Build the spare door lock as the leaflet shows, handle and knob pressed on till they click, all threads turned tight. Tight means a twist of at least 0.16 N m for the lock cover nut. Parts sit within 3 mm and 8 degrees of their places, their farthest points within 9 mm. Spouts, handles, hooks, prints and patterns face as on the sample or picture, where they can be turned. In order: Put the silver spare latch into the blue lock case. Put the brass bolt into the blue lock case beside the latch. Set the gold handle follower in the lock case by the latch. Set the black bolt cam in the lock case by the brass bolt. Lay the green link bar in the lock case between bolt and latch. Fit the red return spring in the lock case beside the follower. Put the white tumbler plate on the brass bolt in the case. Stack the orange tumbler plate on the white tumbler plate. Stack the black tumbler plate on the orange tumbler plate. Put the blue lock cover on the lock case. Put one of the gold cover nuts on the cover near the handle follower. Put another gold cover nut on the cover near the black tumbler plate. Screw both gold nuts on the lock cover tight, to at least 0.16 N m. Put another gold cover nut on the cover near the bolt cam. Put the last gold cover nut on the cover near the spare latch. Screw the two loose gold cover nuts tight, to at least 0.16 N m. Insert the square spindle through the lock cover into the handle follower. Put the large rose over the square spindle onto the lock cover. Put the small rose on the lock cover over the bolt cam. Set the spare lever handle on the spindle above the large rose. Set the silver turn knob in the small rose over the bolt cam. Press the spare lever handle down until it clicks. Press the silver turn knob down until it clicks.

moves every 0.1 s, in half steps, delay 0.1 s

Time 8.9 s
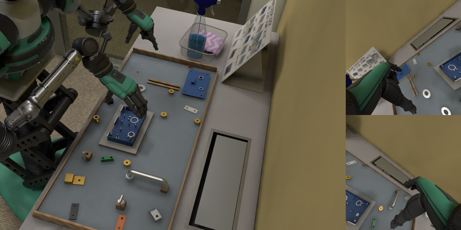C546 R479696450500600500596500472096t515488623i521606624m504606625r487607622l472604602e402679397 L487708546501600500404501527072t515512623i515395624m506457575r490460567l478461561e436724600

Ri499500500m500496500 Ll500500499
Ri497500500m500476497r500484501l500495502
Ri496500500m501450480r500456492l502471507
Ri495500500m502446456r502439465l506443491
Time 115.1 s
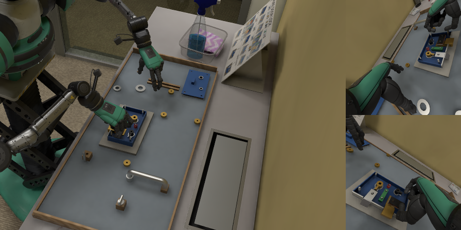C546 R470750476510599513596494473017t517525606i517569608m506543574r490540566l478539559e390714409 L496742535500600500437500578096t516512623i523395625m506396625r490460566l478461559e437697626

R498492494498498501500 L505500502500498500500t500495501i500508501m500506500
R499480485498494501500 L518502508500492500500t500490501i500512501m500512500
R500470460496486501500 L542504521500484500500t500485501i500512501m500511500
R497468427495472504500 L566506533500476500500t500487500i500511500m500512500
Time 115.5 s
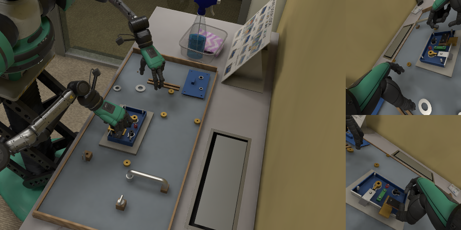C546 R470748475509599512597494475017t517525606i517569608m506543574r490540566l478539559e390713408 L497742536500600500435500576090t515507624i523402626m506400625r490460566l478461559e437697626

R493470400491462505500 L583508542500470500500t500488500i500511500m500512500e513504489
R493472388491458505500 L591510545502466499500t500487500i500510500m500512500
R495478387491458503500 L592510547501464497500t500488500i500511500m500512500
R494484389491460503500 L592512547499464498500t500497500i500501500m500501500
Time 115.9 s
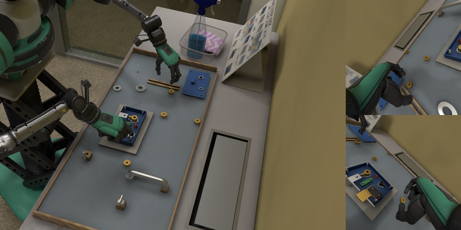C546 R468741453503600507600497503017t517525606i517569608m506543574r490540566l478539559e379696396 L516744545499600500419499559055t515487624i523418626m506417626r490460566l478461559e439698624

R493488400490462502500 L592512547499464498500t500494499i500503499m500502499r500500497l501500498
R494496415492468501500 L592514547501464497500t500498500i500503500m500504500r501500500l501500500
R497508439494478500500 L583514542501468497500t500499500i500502500m500503500r500500501
R498516467496488501500 L570514534501474497500t500495500i500504500m500505500r500499499l500500499
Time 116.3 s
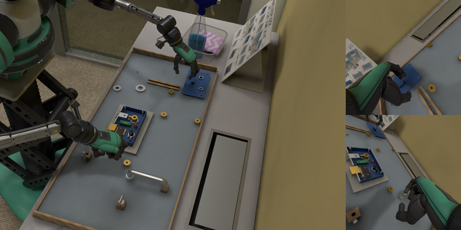C546 R467740434501600501596499528017t517525606i517569608m506543574r490540566l478539559e369682391 L535747555500600499407500536044t515482624i523423625m506423625r490460565l479461558e444702617

R498514488498494501500 L550516526502480499500t499500500i500501500m500501500r500500501l500500501
R497508499 L530520517502488499500t500496500i500503500m500503500r500500499l500500499
R498502501 L514522508501494497500t500502500i501500500m500499500r500500501l500500501
L505520502m500499500l500500501
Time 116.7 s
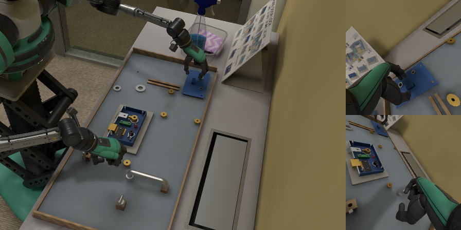C546 R467742431500600500595500532017t517525606i517569608m506543574r490540566l478539559e368681391 L544751560500600500403500525039t515479624i523425625m506425625r490460565l479461558e448705612

L502516499i500499500m500499500
L500506500500500500500
hold
hold
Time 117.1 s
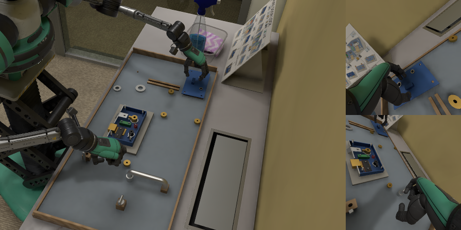C546 R467742431500600500595500532017t517525606i517569608m506543574r490540566l478539559e368681391 L544754560501600500403501524042t515482624i524425625m506424625r490460566l479461560e448706611

hold
L501508502500498500500t500495500i500505500m500505500
L501518502
L500524500500498500500i500505500m500505500
L500524500t500496500i500505500m500505500
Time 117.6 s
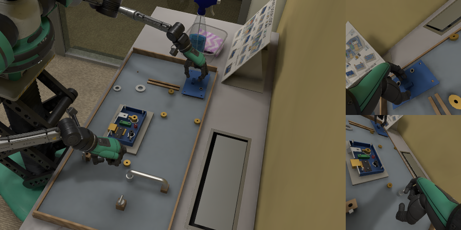C546 R467742431500600500595500532017t517525606i517569608m506543574r490540566l478539559e368681391 L544756560500600500403500523034t515478624i523429625m506429625r490460566l479461560e448706610

L500520500i500505500m500505500
L498514501t500496500i500505500m500505500
L499506498t500496500i500505500m500505500
Lt500496500i500505500m500505500
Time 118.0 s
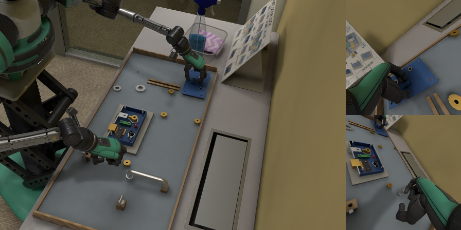C546 R467742431500600500595500532017t517525606i517569608m506543574r490540566l478539559e368681391 L544759560500600500403500523025t515474624i523434625m506434625r490460566l479461560e447708610

Lt500496500i500505500m500505500
Lt500496500i500505500m500505500
Lt500496500i500505500m500505500
Lt500496500i500502500m500501500
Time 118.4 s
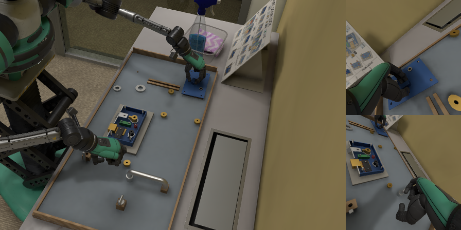C546 R467742431500600500595500532017t517525606i517569608m506543574r490540566l478539559e368681391 L544760560501600500403501523013t515469624i524441626m506440626r490460566l479461560e447708609

Lt500498500i500500499
Lt501489497i499506498m500506497r500500499l500500499
Lt502478492i498512496m499512495r500500497l501500497
Lt503471487i497517494m499516492
Lr500500497l501499497
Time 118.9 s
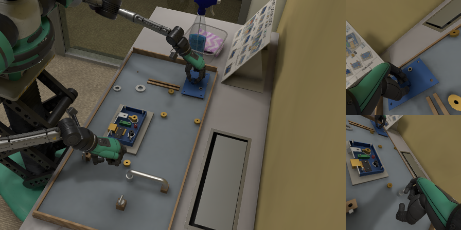C546 R467742431500600500595500532017t517525606i517569608m506543574r490540566l478539559e368681391 L544760560501600500403501523008t515466624i524443625m506443625r490460564l479461558e447708609

Lt503470487m498515493r500500497
L498498501l500500498
L498486501m498515492r500500497l500500498
L494472496
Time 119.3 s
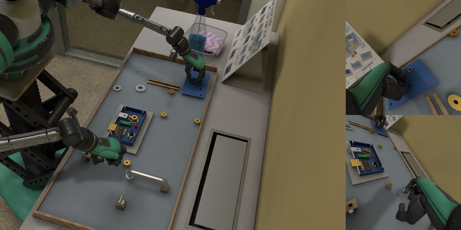C546 R467742431500600500595500532017t517525606i517569608m506543574r490540566l478539559e368681391 L544760560501600500403501523008t515466624i524444625m504443625r490460561l479460555e447708609

L475458473r500499497l500499498
L452454450
L433460433i496517493r499499498l500499498
L426464425e493504505
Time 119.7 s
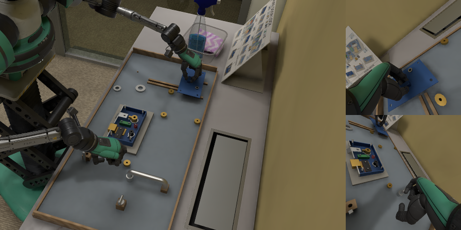C546 R467742431500600500595500532017t517525606i517569608m506543574r490540566l478539559e368681391 L538753553501600500403501523007t515466624i524443626m503443625r490459558l479459553e446707611

L422472422500502500500e497508497
L424478421t503471487i498518492r500499499l500499499e498514488
L422484420e499520479
L422484420e503522473
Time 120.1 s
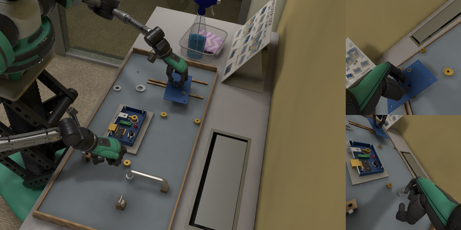C546 R467742431500600500595500532017t517525606i517569608m506543574r490540566l478539559e368681391 L522748537501600500403501523007t515465624i522442626m503443625r490458556l478458551e445709611

L422486420
L422486420500502500500
L422486420
L422486422
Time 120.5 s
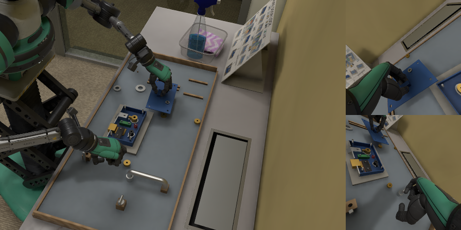C546 R467742431500600500595500532017t517525606i517569608m506543574r490540566l478539559e368681391 L505746520501600500403501524007t515465624i523443626m503443625r490458556l478458551e445714604

L422488422
L422490422500502500500
L424490421t502471487m502515492r500499499
L428490426e503518433
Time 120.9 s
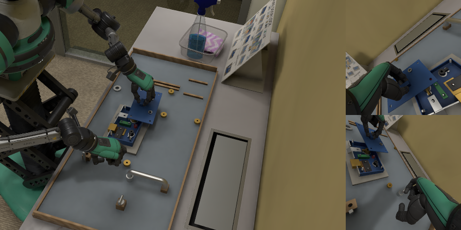C546 R467742431500600500595500532017t517525606i517569608m506543574r490540566l478539559e368681391 L489744503501600500403501525007t515465624i523443626m503443625r490458556l478458551e446721592

L436494436e502514442
L449498448e499512451
L466506466
L480512480
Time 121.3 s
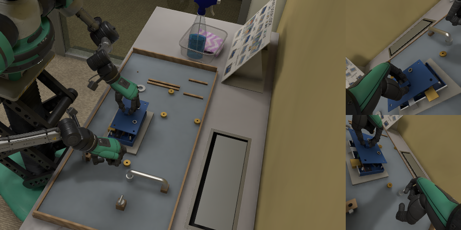C546 R467742431500600500595500532017t517525606i517569608m506543574r490540566l478539559e368681391 L477744491501600500403501525007t515465624i523443626m504443626r490457555l478458551e446724579

L490516491
L497516499
L499510503t501472487
hold
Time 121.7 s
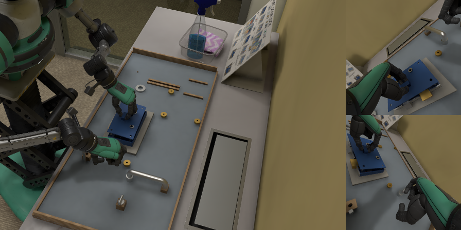C546 R467742431500600500595500532017t517525606i517569608m506543574r490540566l478539559e368681391 L475748489501600500403501525007t515465624i523443626m504443626r490457555l478458551e445726577

hold
hold
L497498499497504491500
L495500498496506484500
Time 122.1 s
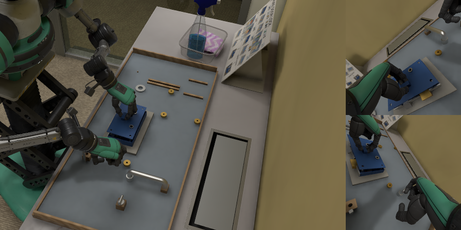C546 R467742431500600500595500532017t517525606i517569608m506543574r490540566l478539559e368681391 L475748489502600500403502525007t514466624i523443626m504443626r490457555l478458551e445726577

L496500499498504488500
L500500500
hold
L501502502
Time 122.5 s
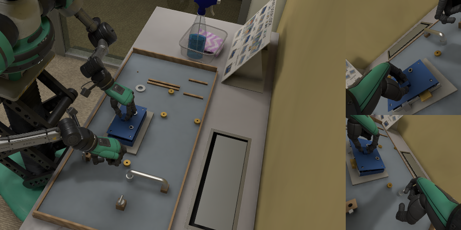C546 R467742431500600500595500532017t517525606i517569608m506543574r490540566l478539559e368681391 L475749489509600498404509528007t514466624i523443626m504443626r490457555l478458551e444726580

L501506502
L500512500
L498514501
L498512501
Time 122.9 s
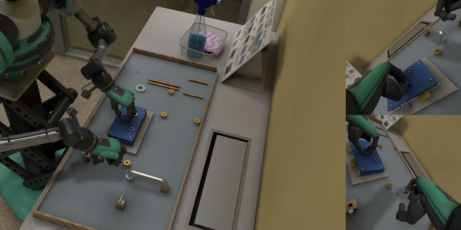C546 R467742431500600500595500532017t517525606i517569608m506543574r490540566l478539559e368681391 L475752489509600498404509527007t514466624i523443626m504443626r490457555l478458551e443726580

L498506501
hold
hold
hold
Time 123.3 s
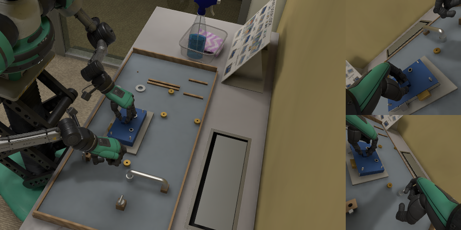C546 R467742431500600500595500532017t517525606i517569608m506543574r490540566l478539559e368681391 L475753489509600498404509527008t514466624i523443626m504443626r490457555l478458551e442727581

L500500500t500485495i499509497m501508496
Lt500501500i500501500m500501500
Li500499500m500499500
Lt500501500i499498500m499498500
Lt500501500i499498500m499498500
Lt500502500i500497500m500497500
Lt500503500i500497500m500497500
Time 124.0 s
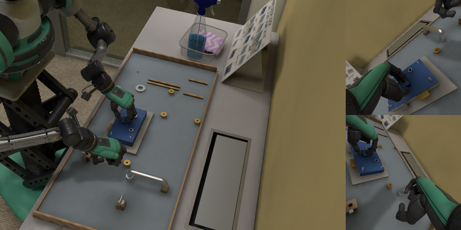C546 R467742431500600500595500532017t517525606i517569608m506543574r490540566l478539559e368681391 L475753489509600498404509527013t514468624i523441626m504441626r490457555l478458551e442727581

Lt500503500
Lt500503500
hold
Lt500502500
hold
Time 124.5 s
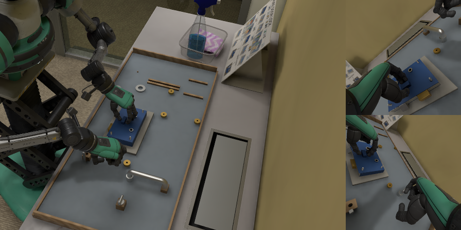C546 R467742431500600500595500532017t517525606i517569608m506543574r490540566l478539559e368681391 L475753489509600498404509528019t514472624i523438626m504438626r490457555l478458551e443727581

L500492500t499501500
L500478500
L500468500t500499500i500499500m501499500r500502502l500501502
L500470500t501498500i501499499m501499499r500501503l500501503
L500480500t501497500m502499499r500502507l501502506e510492498
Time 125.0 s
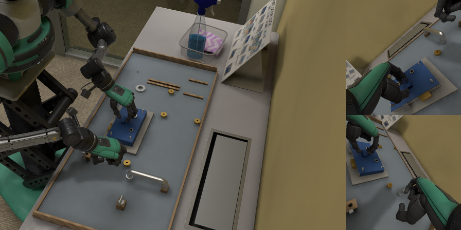C546 R467742431500600500595500532017t517525606i517569608m506543574r490540566l478539559e368681391 L475750489509600498404509527020t514472624i523438626m504438626r490458556l478458551e443726580

Ll500501503
Ll501502503
Lr500500502l501501503
Lr500500502l501501503
